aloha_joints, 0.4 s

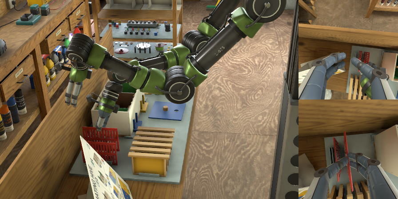R joints -34 36 53 21 -55 111, 658 162 168, 35 -11 -93, -4 -99 10, 0, tips 0 -8 145, 12 7 146, -12 8 146. L joints 9 36 85 38 -106 91, 709 270 348, 29 11 -95, 3 -99 -11, 13, tips 0 16 145, 12 -14 146, -12 -14 146. Torso joints 825. Base. Camera 196 1521 1089, 16 -85 -49, -99 -16 -4
[0.165, 0.633, 1.478, 0.656, -1.857, 1.589, 0.10, 0.000, 0.016, 0.145, 0.012, -0.014, 0.146, -0.012, -0.014, 0.146, -0.597, 0.636, 0.920, 0.368, -0.963, 1.937, 0.00, 0.000, -0.008, 0.145, 0.012, 0.007, 0.146, -0.012, 0.008, 0.146, 0.825, 0.000, 0.000, 0.000]

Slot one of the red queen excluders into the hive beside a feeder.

[0.132, 0.594, 1.494, 0.641, -1.851, 1.616, 0.10, 0.000, 0.016, 0.145, 0.012, -0.015, 0.146, -0.012, -0.014, 0.146, -0.563, 0.590, 1.274, 0.329, -1.261, 2.016, 0.00, 0.000, 0.005, 0.139, 0.012, -0.004, 0.141, -0.012, -0.001, 0.142, 0.825, 0.000, 0.000, 0.000]
